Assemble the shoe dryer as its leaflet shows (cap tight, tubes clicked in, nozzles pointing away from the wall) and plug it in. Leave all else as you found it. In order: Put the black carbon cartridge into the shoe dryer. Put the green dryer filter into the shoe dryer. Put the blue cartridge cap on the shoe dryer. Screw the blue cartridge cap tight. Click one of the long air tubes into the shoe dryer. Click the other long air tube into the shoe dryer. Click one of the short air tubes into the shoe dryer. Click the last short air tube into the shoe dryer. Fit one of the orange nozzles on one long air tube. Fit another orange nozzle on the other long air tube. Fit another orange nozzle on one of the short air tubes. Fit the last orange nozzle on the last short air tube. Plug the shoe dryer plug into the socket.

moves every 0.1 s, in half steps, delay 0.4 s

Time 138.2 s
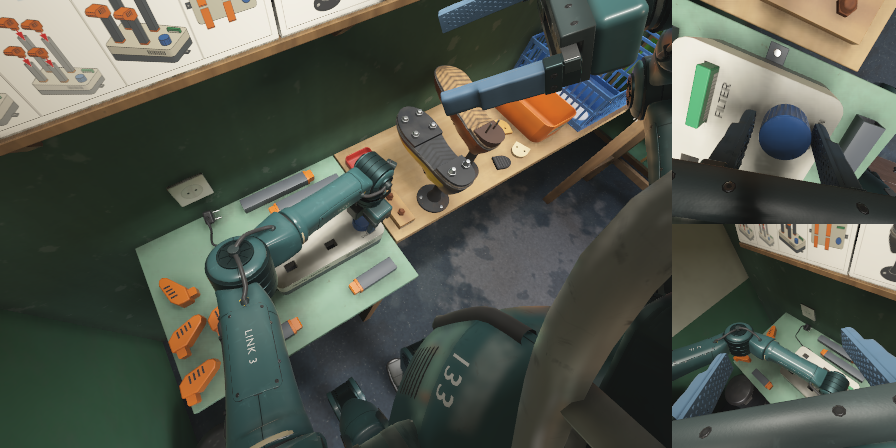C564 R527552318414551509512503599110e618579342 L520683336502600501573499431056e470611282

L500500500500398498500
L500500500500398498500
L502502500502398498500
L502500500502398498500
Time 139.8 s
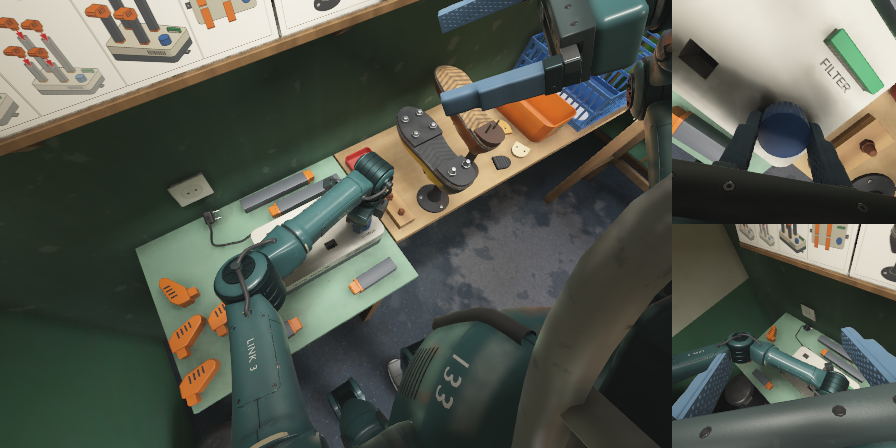C564 R527552318414551509512503599110e618579342 L520683335502600500544499590045e471619279

L502502504500548500500
L502502504500582500500
L502502504500594502500
L503502506500596502500
L501502506500596502500
L501500506500596502500
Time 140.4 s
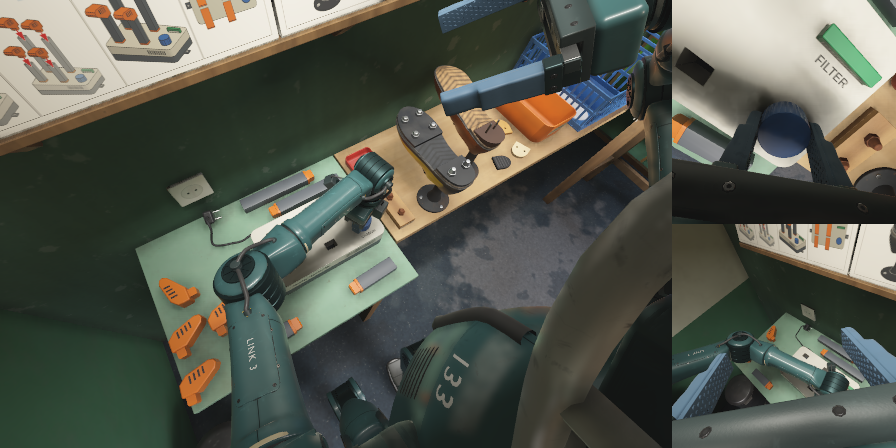C564 R527552318414551509512503599110e618579342 L520683335502600500564498577045e471617280

L501500506500596504500
L501502506500596504500
L501502506500586504500
L500500502500482500500
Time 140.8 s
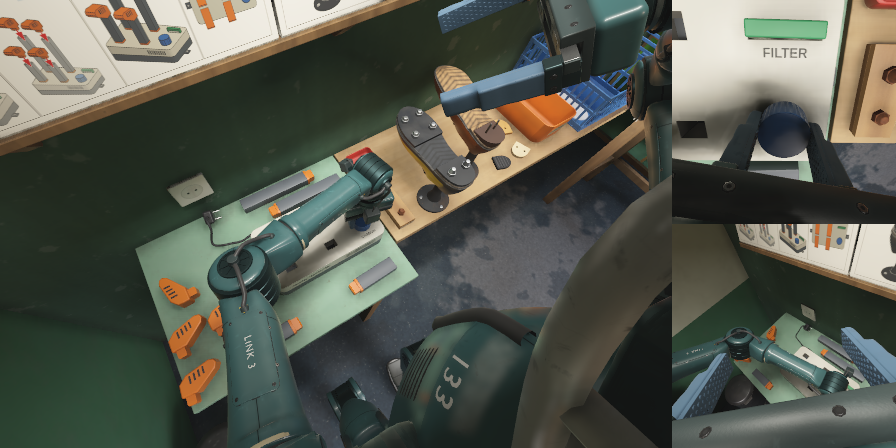C564 R527552318414551509512503599110e618579342 L520683335503600501599497516045e470614281

hold
hold
hold
hold
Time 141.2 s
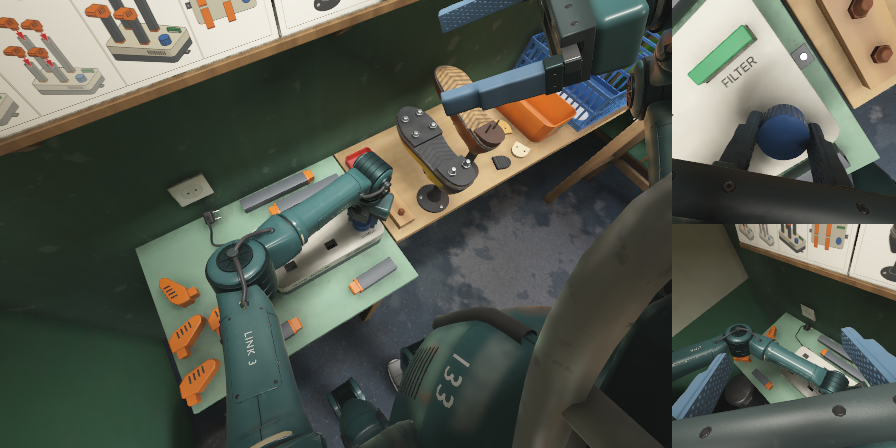C564 R527552318414551509512503599110e618579342 L520683336503600501593498462045e470612282

L500500498500500498519
hold
L500500498
L500500500500498500500
R500502502498500500460 L500494500
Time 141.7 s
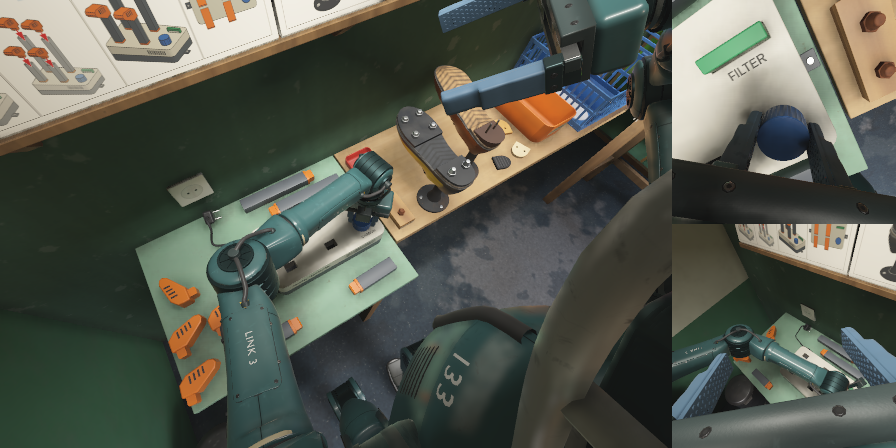C564 R527552318414551509512503599110e618579342 L520683336503600501598498482045e470613282

R496508502494502499460 L498472498
R494512505490504499460 L491448493502500500500
R491518507486506498460 L465436480508502499500
R489524511481508496460 L439436463514502496500
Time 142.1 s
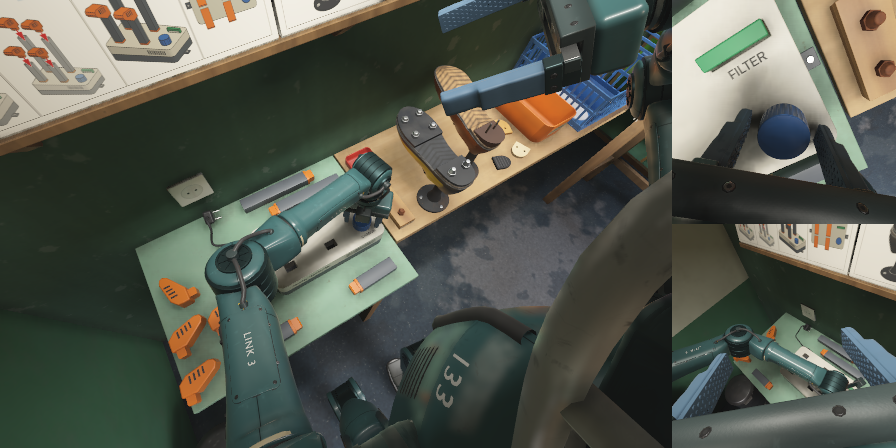C564 R527552318414551509512503599110e618579342 L520683336503600501598497482064e469613281

R487528512479508496465 L420442451520502496500
R485532514475510497500 L411446444522502495500
R486536516471512495500 L411448440521504494500
R484540518469514495500 L409448440521504494500
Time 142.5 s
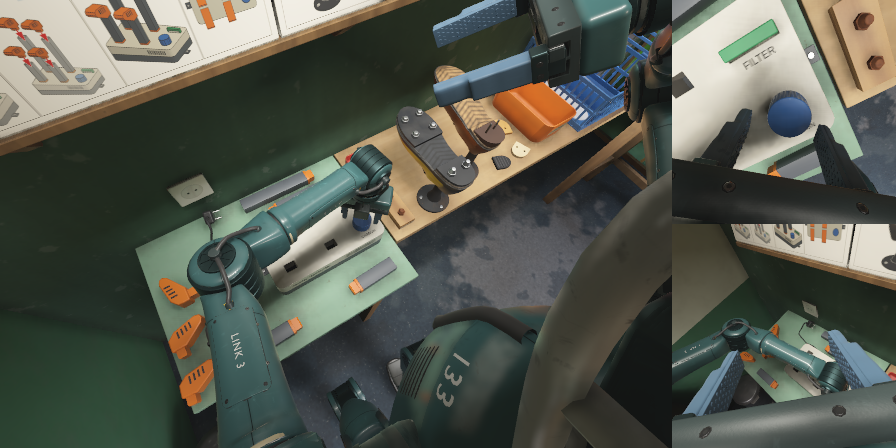C564 R525555319415552507516512598077e617581342 L515671333504600505598497481064e457607277

R480542518467514494500 L407448440522502495500
R480542518467516494500 L407448440522502495500
R480542518469516494500 L408446438521504494500
R482542518469516494500 L410446438521504494500
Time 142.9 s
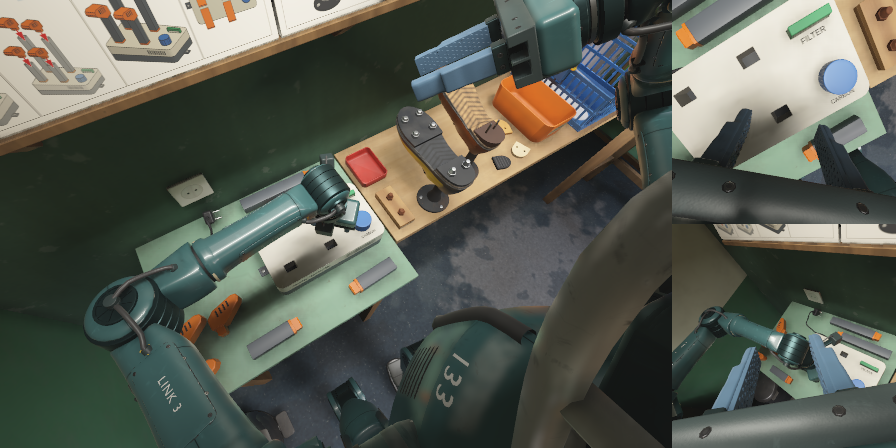C564 R523561322417556503523528593046e617584342 L498661322507598520598497480064e439603262

R482542518469516492500 L411446440522504495500
R480542520469516492500 L409446440522504495500
R480542520469516492500 L408446438521504494500
R482542518471518491500 L410444436521504494500
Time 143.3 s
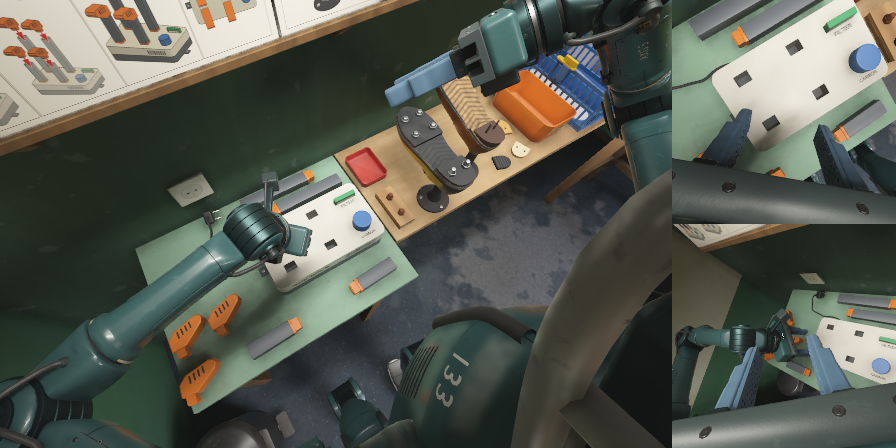C564 R518572327420560498536551578046e616590342 L476647307512591539597497477064e421596225

R482538516473516493500 L410444438521502494500
R484534516475514493500 L410444438523502493500
R486530516479512492500 L410444438524504495500e555474401
R487526512481510494500 L414446437522506495500e552488424
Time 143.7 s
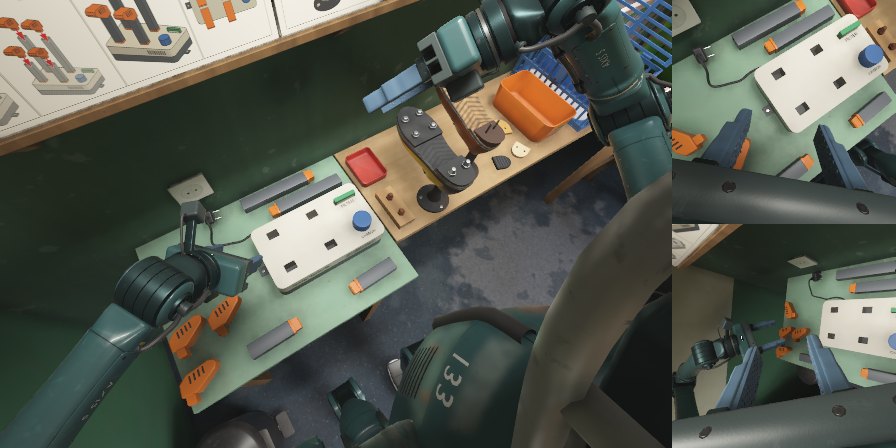C564 R513581332423564493548565558046e614594342 L456635294517583553596497474064e423587190

R489522509485510496500 L421448443521506494500e543498441
R493518509488508497500 L430454450519504494500e532502462
R495512507492506497500 L447466462514502496500e521504475
R496508504494504499500 L467480476508502499500
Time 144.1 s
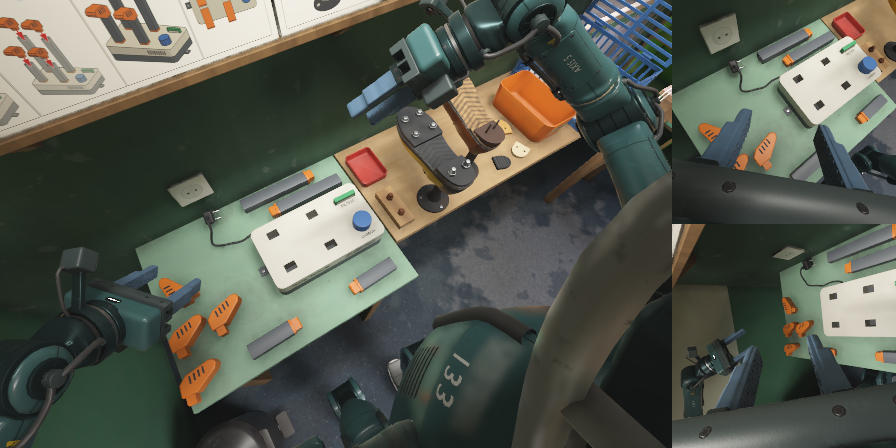C564 R510588335425566489556571543046e612597342 L438623282520573565596499473064e432582172

L483490490504502500500
hold
hold
hold
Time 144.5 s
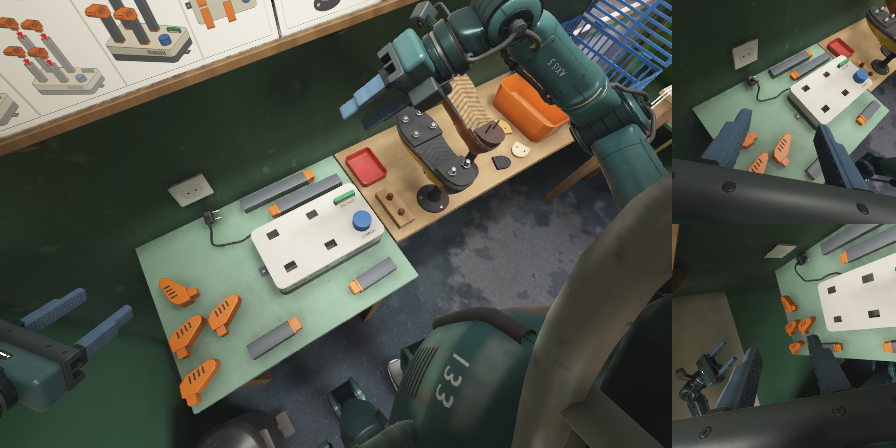C564 R508592336427567487561573531046e611599342 L422613270524562575596499470064e440582161

R500502500 L500502500
R500510500e498508500 L500510500e502510498
R500524500e498522500 L500524500e502524498
R500536500e498536500 L500536500e502538498
R500546500e500544500 L500546500e502544498
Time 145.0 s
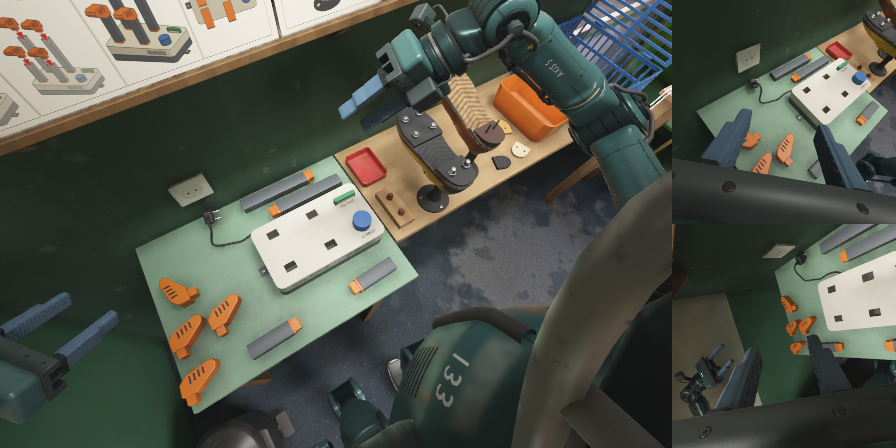C564 R508592337426566487561574530046e611599342 L421612270524561576595500470064e440582162

R500556500e502550498 L500556500e502546498
R500550500e502546498 L500550500e502542500
R500540500e500538500 L500540500e500538500
R500540500e498538500 L500540500e500540500
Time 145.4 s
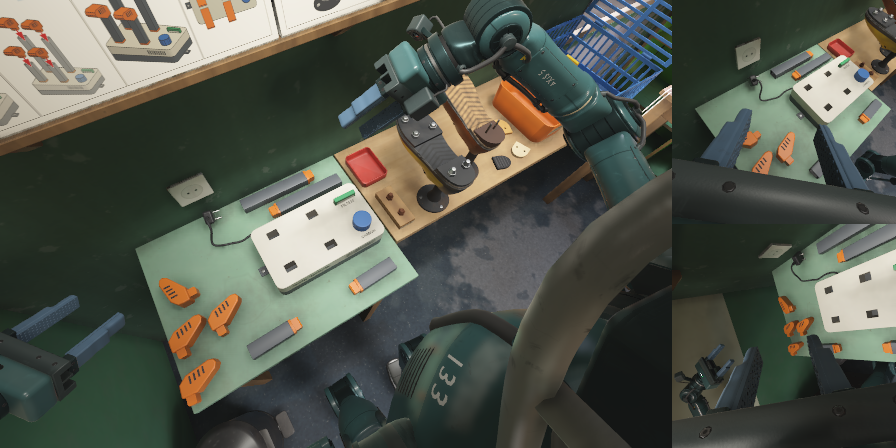C564 R508599337426566487561573531046e611606342 L421618270524561576595500470064e440589161

R500540500e498538500 L500540500e500540500
R500538500e498538500 L500538500e500540500
R500536500e498538500 L500538500e502540500
R500536500e498538500 L500538500e500540500
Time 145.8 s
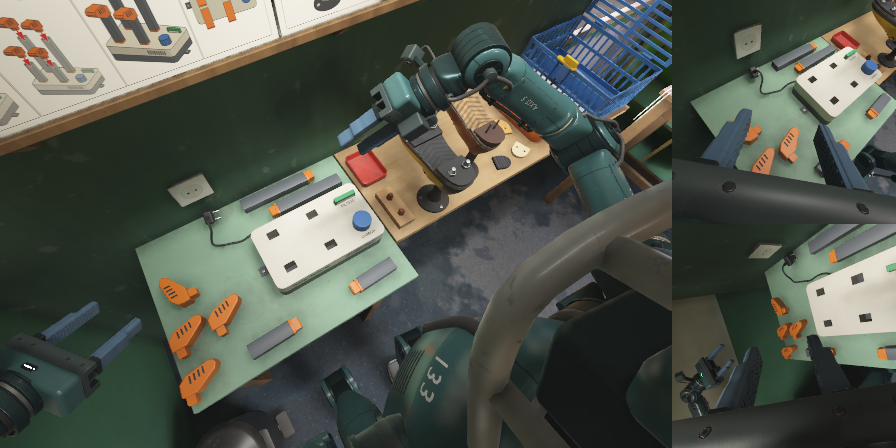C564 R508609337426566487561574531046e611616342 L421629270524561575595500470064e440598161

R500530500e496532502 L500530500e500538500
R500518500e494522503 L500518500e500530500
L500506500
hold
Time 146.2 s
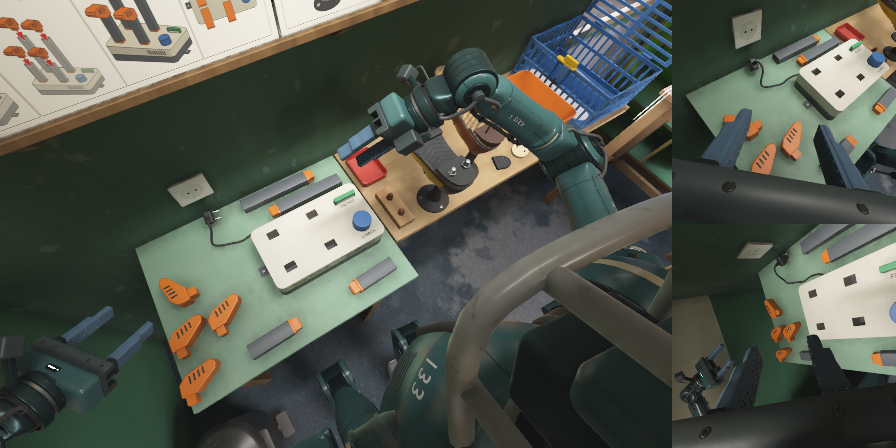C564 R508618337426566487561573531046e611625342 L421638270524561576595500470064e440607161

hold
hold
hold
R489522509485508494500
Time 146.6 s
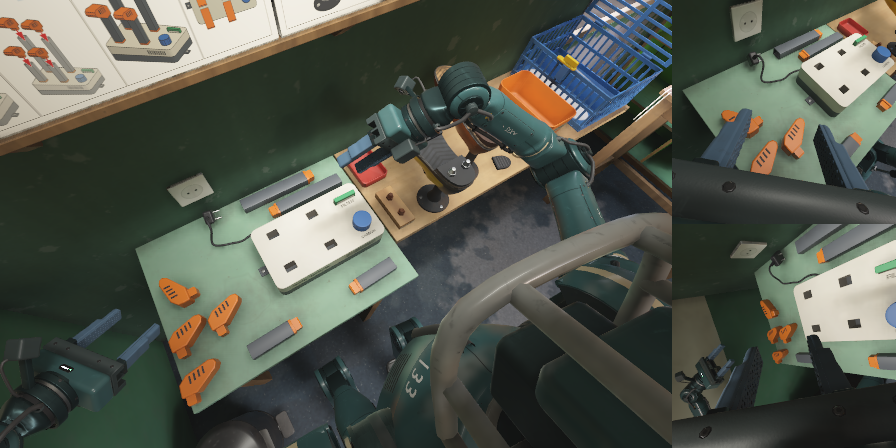C564 R508621337426566487561574531046e610627342 L421641270524561575595500470064e440611161

R478546519470520487500
R465570528458530481500
R456584535449540476500 L500500500
R450594540444544470500
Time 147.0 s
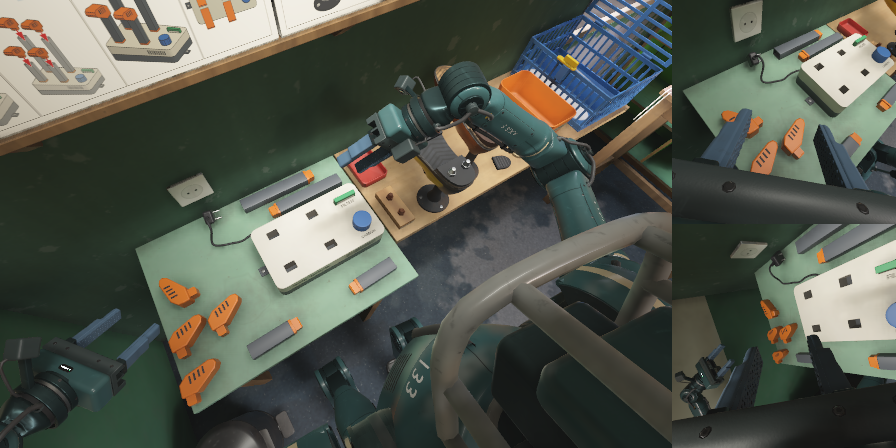C564 R507622338427567486563574526046e610628342 L421641270524561576595500470064e440611161

R450600542446548466500
R450602542449550464500
R450602542455552463500
R451600544461552460500
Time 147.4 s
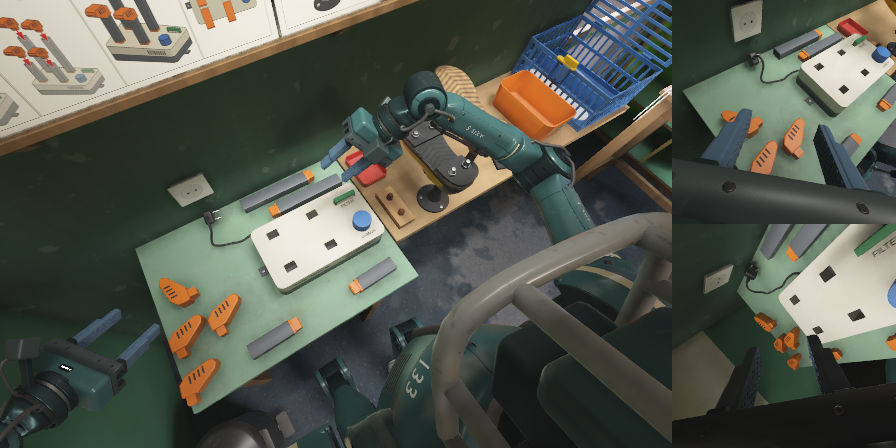C564 R498640345435573478576562480046e600632342 L421641270524561575595500470064e440611161

R453600544467552459500
R456596535474548465500
R463586526481538472500
R476566515490522485500
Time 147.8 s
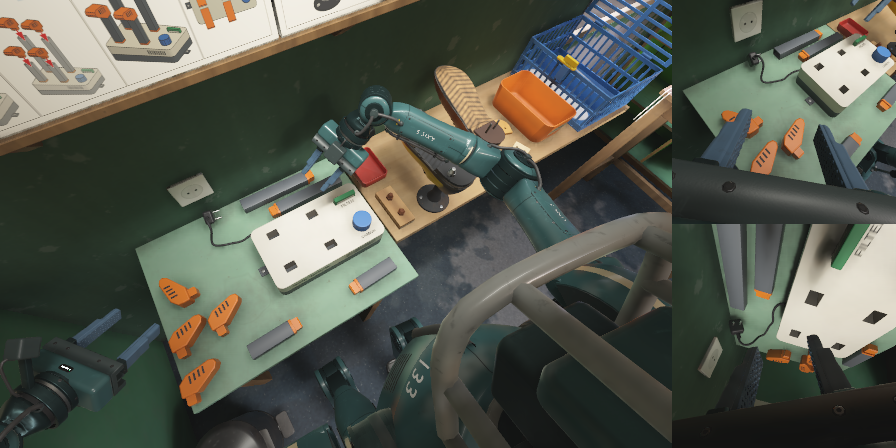C564 R487662355447581474571525435046e584634340 L421641270524561575595500470064e440611161

R486546504
R494524499502502500500
hold
R498500500
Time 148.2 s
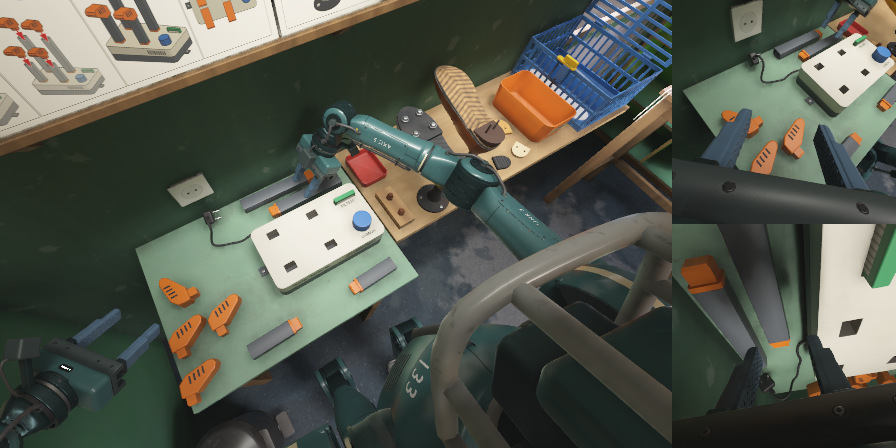C564 R479681361457586473553500415046e566634334 L421641270524561575595500470064e440611161

hold
hold
R496518500
R490536503
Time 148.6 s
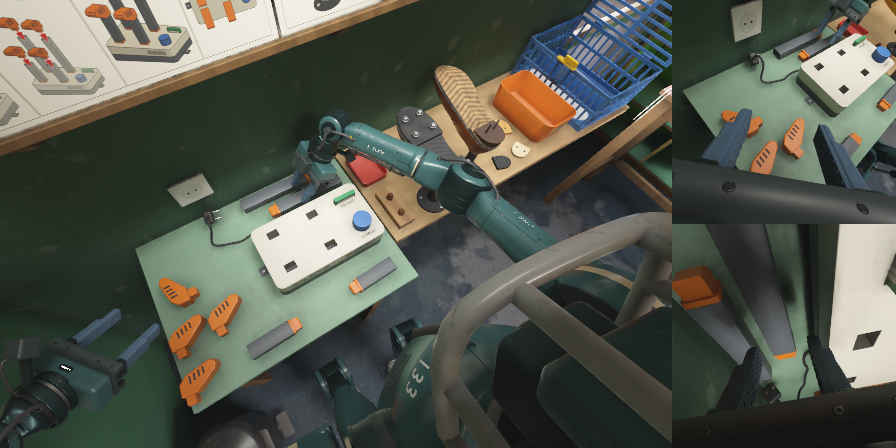C564 R478684361457587474552500415046e565635333 L421641270524561575595500470064e440611161

R490544499500502500500
R492540497
R494534497
R494524497
R496514498
